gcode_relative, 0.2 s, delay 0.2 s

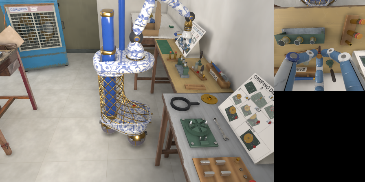R 468 17 988, 1 1 -100, 49 87 1, 8, tips 0 -13 145, 11 6 145, -9 5 145. Base. Camera -8 -1471 1572, 5 82 -57, 100 -4 4

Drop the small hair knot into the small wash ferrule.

G91 G1 X-0.7 Y-3.2 Z-1.4 A0.0 B0.0 C0.0 S0.0
